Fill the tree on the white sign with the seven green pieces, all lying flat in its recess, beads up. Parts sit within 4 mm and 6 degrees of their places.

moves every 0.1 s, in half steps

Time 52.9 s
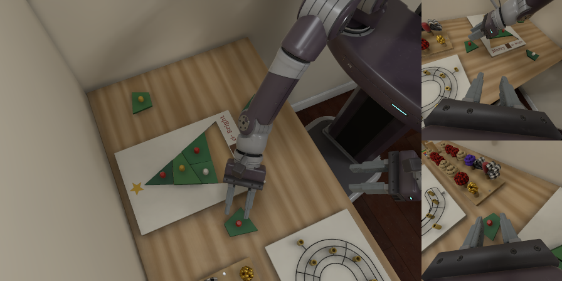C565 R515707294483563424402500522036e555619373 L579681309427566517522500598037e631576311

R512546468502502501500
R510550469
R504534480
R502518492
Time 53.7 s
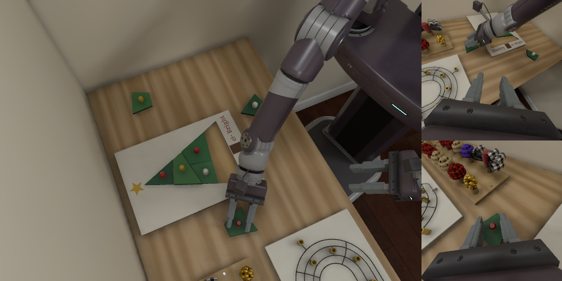C565 R516717288483564425403500522036e555629368 L579681309427566517522500598037e631576311

hold
hold
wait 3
R501474504
R498450514497500501500
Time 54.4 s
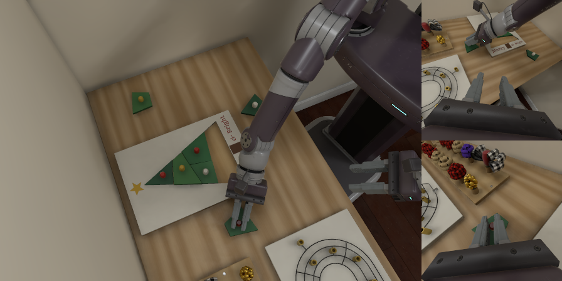C565 R516716288483564425403500522014e555627369 L579681309427566517522500598037e631576311

R494438538497504501500
R490442566497508501500
R485454594500514500500
R482472610500516500500
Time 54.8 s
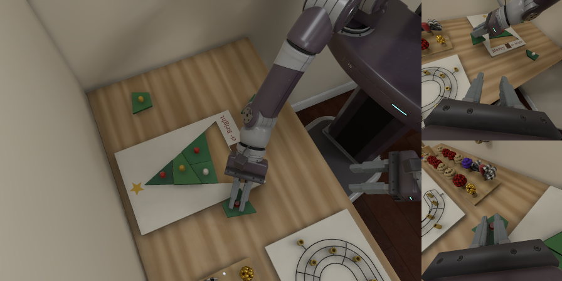C565 R514704298479562425404499526014e558616378 L579681309427566517522500598037e631576311

R480492609498516499500
R481512599497516501500
R488530572500514500500e495504523
R493538544503510499500e489502503 Le501502503
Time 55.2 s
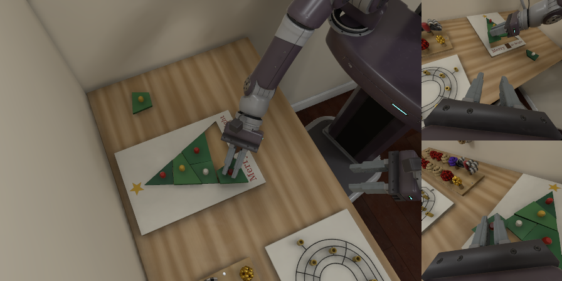C565 R511705320470561427408500538014e559613388 L579681309427566517522500598037e630576311

R495532522e490514497 Le501502504
R500520508503502499500
R501508503
hold
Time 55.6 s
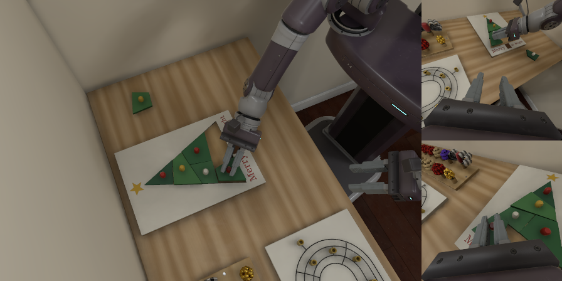C565 R510710323469563429409500540014e557616388 L579681309427566517522500598037e631576311

hold
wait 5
R502500501
R502504501
R502508501
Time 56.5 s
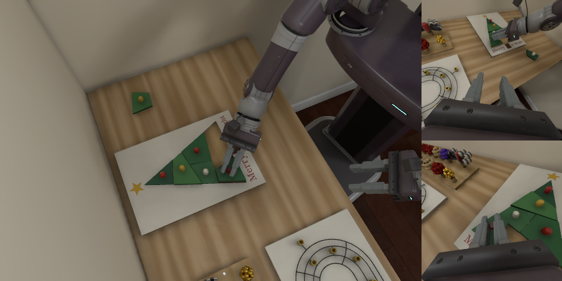C565 R510711323469563429409500540014e557616388 L579681309427566517522500598037e631576311

R502510501502500501500
R502510501
R501508503
R501504503
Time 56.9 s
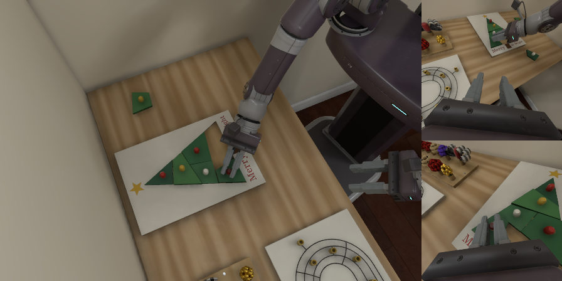C565 R510713323469564430408499540014e557618387 L579681309427566517522500598037e631576311

R504502501
R504502499
R504502499
R504504501
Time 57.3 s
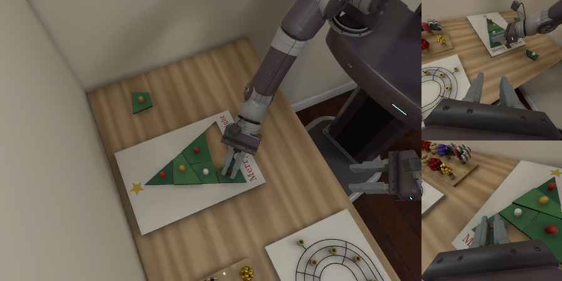C565 R511714322468564430409499541014e557618387 L579681309427566517522500598037e631576311

hold
hold
R502498501501500498500
hold
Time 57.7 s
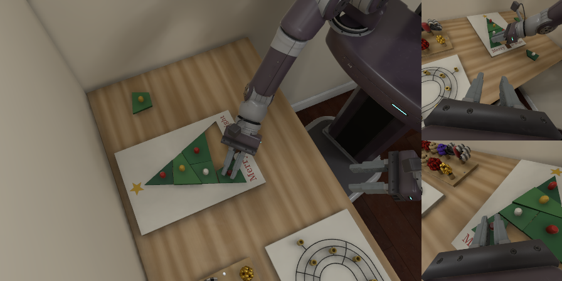C565 R511714322469564430409500541014e557619387 L579681309427566517522500598037e631576311

R502498501500500500522
hold
hold
hold
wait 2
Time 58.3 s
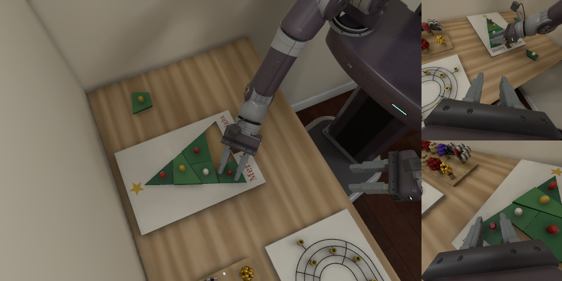C565 R511714322469564430409500541036e557619386 L579681309427566517522500598037e631576311

R503476509497498501500
R507452519497494503500
R515444545497488503500e502446532 Le498500499
R525452573499482504500e497444543 Le500500500
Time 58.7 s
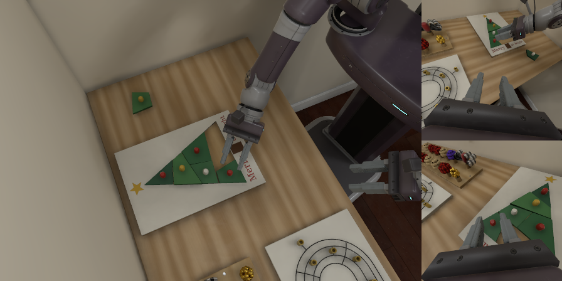C565 R513706329472562427406499535036e558612391 L579681309427566517522500598037e631576311

R533464596499478504500
R537478608502478501500
R540488613507480498500
R540492613508482496500
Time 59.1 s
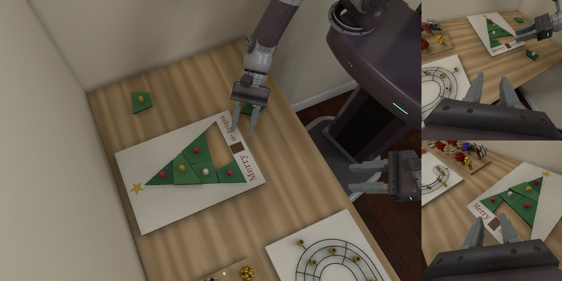C565 R520702348481563425403497523036e558603403 L579681309427566517522500598037e631576311

R541498616508484496500
R539504615509488497500e488474559 Le502500501
R537508610509492497500e486478557 Le503500503
R534510599509494497500
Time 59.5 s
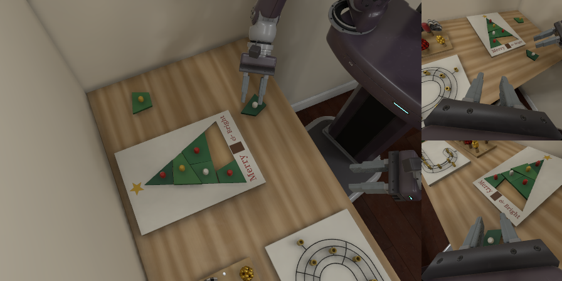C565 R529702374489568427401499514036e556597416 L579681309427566517522500598037e631576312

R530514579509498497500
R524518556509500497500
R513518531
R505514510
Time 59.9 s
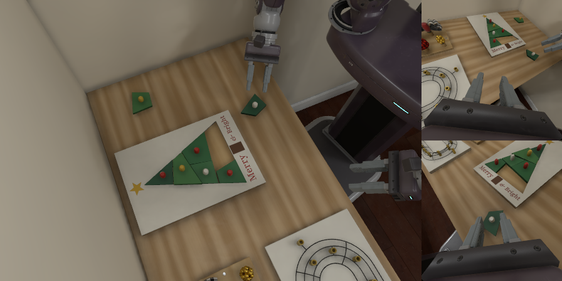C565 R532706384490571430401500514036e556597423 L579681309427566517522500598037e631576312

R502508501
hold
hold
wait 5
R502524480503500499500
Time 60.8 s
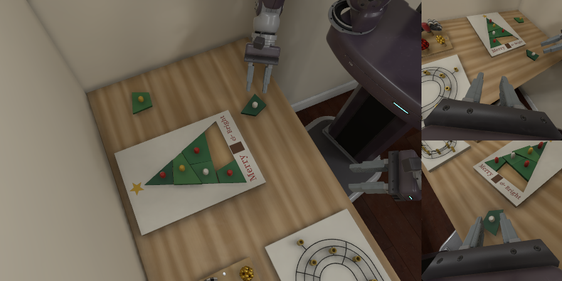C565 R532706384490572431401500513036e556598422 L579681309427566517522500598037e631576312

R502550461
R501552463
R501538477
R503520490
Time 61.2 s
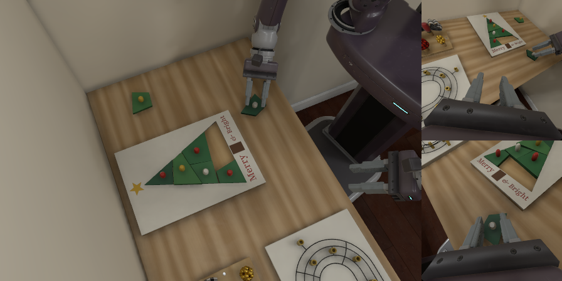C565 R532715378491572432401501513036e552606418 L579681309427566517522500598037e631576312

R503506499
hold
hold
R502500501500500500463
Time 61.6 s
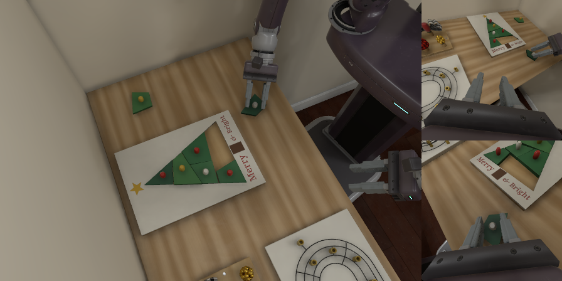C565 R532717377491572432401500513036e552607417 L579681309427566517522500598037e631576312

hold
hold
hold
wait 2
R497472497
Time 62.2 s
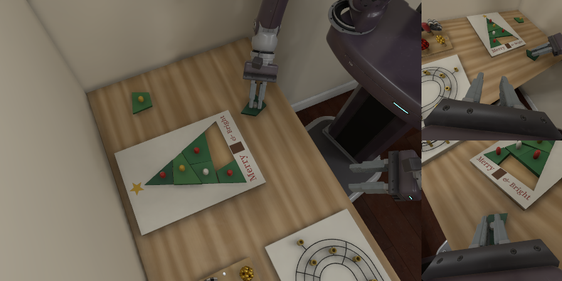C565 R532717377491572432401500513014e552607417 L579681309427566517522500598037e631576312

R488448490501504498500
R472442475508518494500
R458450462516532488500
R452464458522546484500
